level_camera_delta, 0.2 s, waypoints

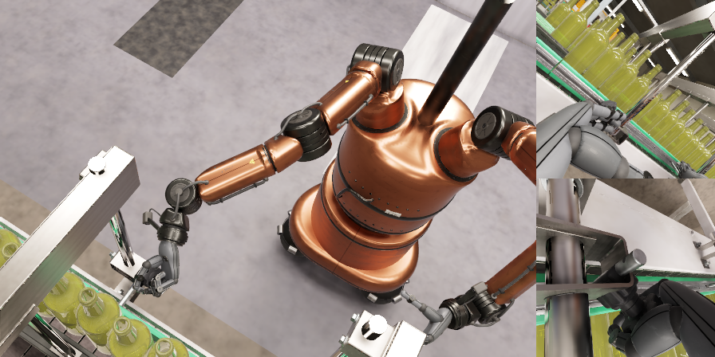R -147 1119 339, -68 -12 -73, 52 62 -59, 0, tips 14 28 100, 16 37 98, 5 39 58, -9 37 47. L 388 1090 293, -94 -15 30, 30 -1 95, 81, tips 13 10 103, 18 -89 104, 3 -89 105, -11 -90 102. Camera 2102, 9 87 48, 99 -10 0

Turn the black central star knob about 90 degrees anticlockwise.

R490502499503496500500t501521493i504484490m500499498r500500500 L497501499500500500500
